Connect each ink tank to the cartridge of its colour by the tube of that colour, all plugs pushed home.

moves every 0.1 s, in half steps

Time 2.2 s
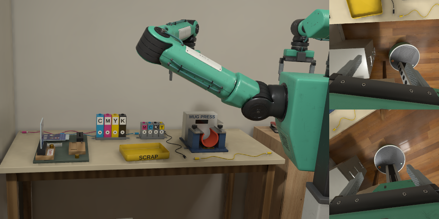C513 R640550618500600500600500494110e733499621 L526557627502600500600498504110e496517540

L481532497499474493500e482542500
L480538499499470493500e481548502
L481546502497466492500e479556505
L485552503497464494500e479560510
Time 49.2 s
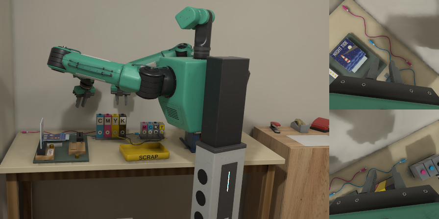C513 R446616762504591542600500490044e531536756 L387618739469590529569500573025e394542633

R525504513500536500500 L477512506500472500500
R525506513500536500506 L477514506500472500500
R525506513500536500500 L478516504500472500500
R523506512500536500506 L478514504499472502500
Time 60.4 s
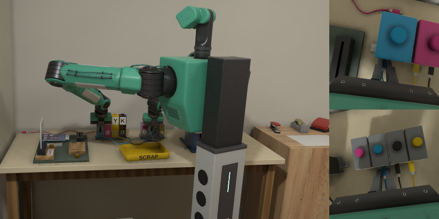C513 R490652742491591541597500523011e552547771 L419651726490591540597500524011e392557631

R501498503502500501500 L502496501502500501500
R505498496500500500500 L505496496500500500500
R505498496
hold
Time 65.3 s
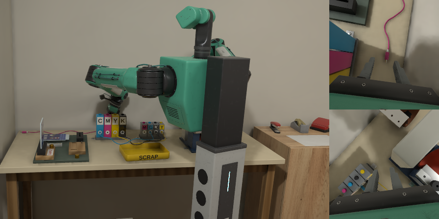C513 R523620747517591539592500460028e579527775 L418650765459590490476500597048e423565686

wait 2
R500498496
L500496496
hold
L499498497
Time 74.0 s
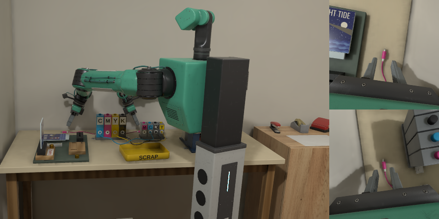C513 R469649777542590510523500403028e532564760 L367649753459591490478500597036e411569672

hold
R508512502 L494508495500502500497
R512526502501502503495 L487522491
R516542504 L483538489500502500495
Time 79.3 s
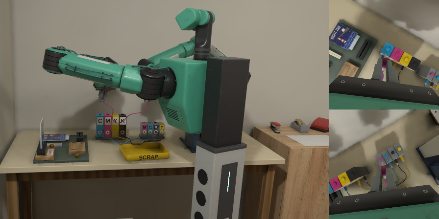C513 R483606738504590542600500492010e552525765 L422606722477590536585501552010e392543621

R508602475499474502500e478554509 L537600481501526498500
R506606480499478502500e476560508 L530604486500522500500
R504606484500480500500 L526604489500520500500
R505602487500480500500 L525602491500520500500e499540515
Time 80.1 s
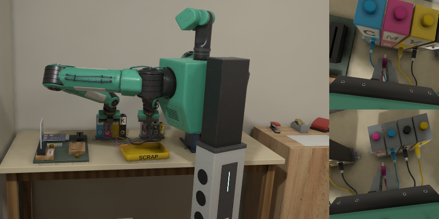C513 R484645732492591542598500520010e543548767 L431645719489591541597500526010e391561625

R497526519 L501524521500502500500
R499508515 L502506514
hold
L501498498
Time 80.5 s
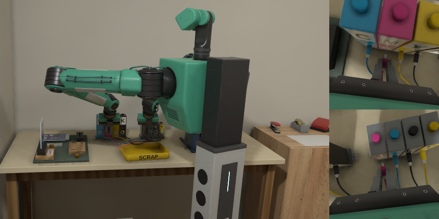C513 R483651735491591541597500523010e544550767 L431650722490591541597500524010e392563628

hold
R503498499
hold
L502498501
hold
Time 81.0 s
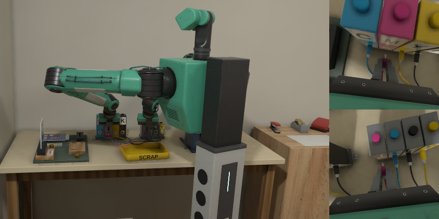C513 R483651735491591541597500523010e544550767 L431650722490591541597500524010e392563628

hold
hold
R501502503 L501502507500502500500
R500506509 L500504513
R499506511 L499504515
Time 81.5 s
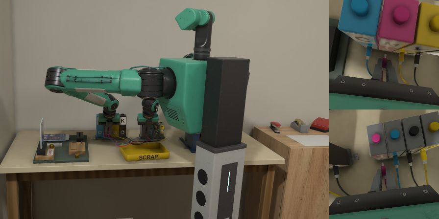C513 R483651736491591541597500523010e544551767 L431651724490591541597500524010e392563629

R499500511 L501500512498500499500
R499498511 L502498510
R501498512 L500496509
R501498512 L500498509502500501500e503496513
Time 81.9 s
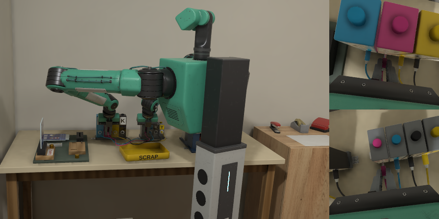C513 R482652738491591541597500523010e545551768 L430651726491591540597500524010e392563631

R501498512 L500498509
R500498513502500501500 L499496511502500501500
R498498517504500502500 L497496514504500502500
hold
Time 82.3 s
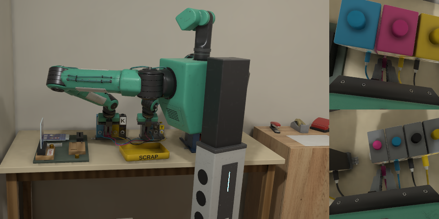C513 R482652739490591541597500523010e546551768 L430651727490591540597500524010e393563632

hold
hold
R497500519 L497498514
R497500523506502501500 L497496519504500502500
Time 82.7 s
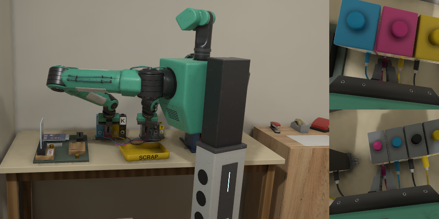C513 R482652739490591541597500523010e546551768 L430651727490591541597500524010e393563633

R497500528 L495496522
R497500532 L495496527505500503500
R495500536 L493496530
R493500539508502502500 L492496532
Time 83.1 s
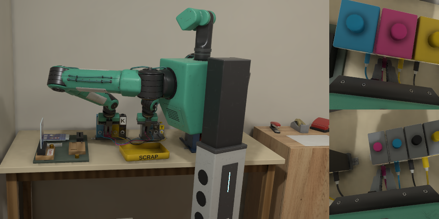C513 R482651740491591540597499523010e547551769 L430651728490591540597500524010e393563634

R494502542510502503500 L491496534508500502500
R494502537 L494496529
hold
hold
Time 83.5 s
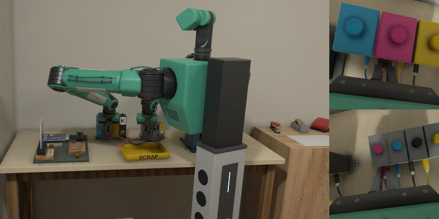C513 R482651741491591541597500523010e547551769 L429651729490591540597500524010e393563635

R498500526505502503500 L496496521506500501500
R499500515504500502500 L499498511504500502500
R502500505502500501500 L501498503502500501500
R504498497500500500500 L504498497500500500500
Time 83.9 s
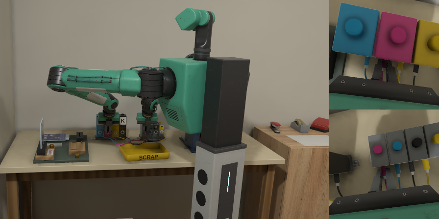C513 R482651741491591540597500523010e547551769 L429651729490591540597500524010e393563634

R505498496 L504498497
hold
R503498499
R504500502502500501500 L504498502
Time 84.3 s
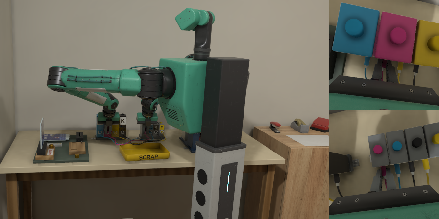C513 R482651741491591540597500523010e547551769 L429651729490591540597500524010e393563633

hold
L504498502
hold
hold
R503500499500500500512 L503498499500500500512
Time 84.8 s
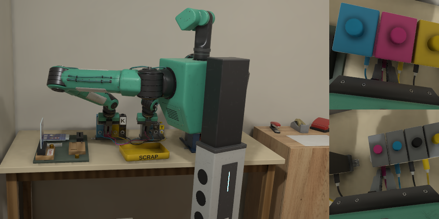C513 R482651741490591541597500523010e547551769 L429651729490591540597500524010e393563633

hold
hold
hold
R502490496 L502492496
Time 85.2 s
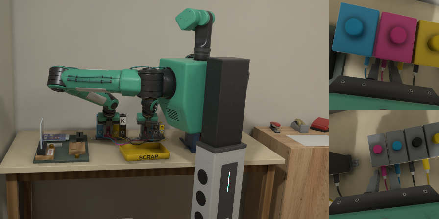C513 R482652741490591541597500523022e546551769 L430651729490591540597500524022e393563633

R505480491 L505480491
R506462483 L506462483e495476484
R509444473e502484496 L508442472e496468473
R511430465500500500519e499454493 L509430464500500500519e497466462
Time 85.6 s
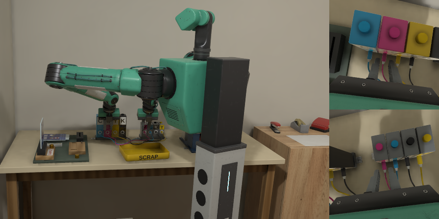C513 R483643736490591541597500523023e547547769 L430642724490591540597500524023e392559629

R513426462e494442486 L511426461e497468458
R510430463500500500518 L510430463500500500518e497466462
R510444467 L509442469
R507456477500500500509 L507454477499500502509
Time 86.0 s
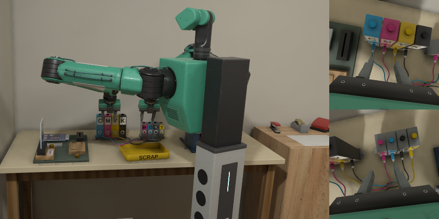C513 R484629729490591541597500523059e547536766 L432629717490591540597500524060e391552620

R506468483 L506468483
R506480489 L506480489
R505490496
hold
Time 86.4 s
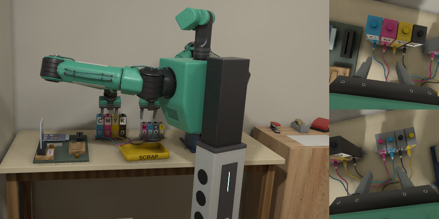C513 R485626727490591541597500523060e547533765 L433626715490591540597500524060e391551618

L503498499
hold
hold
hold
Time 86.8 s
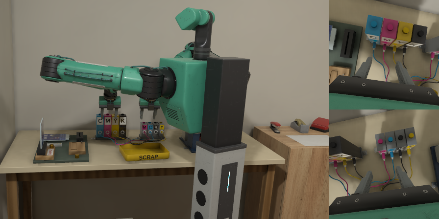C513 R485626727490591541597500523060e547533765 L433626715490591540597500524060e391551618

hold
hold
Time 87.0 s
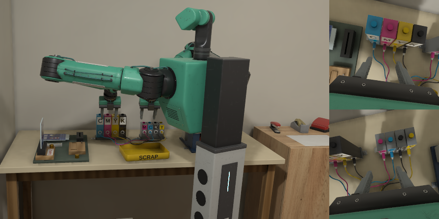C513 R485626727490591541597500523060e547533765 L433626715490591540597500524060e391551618

R503498499
done
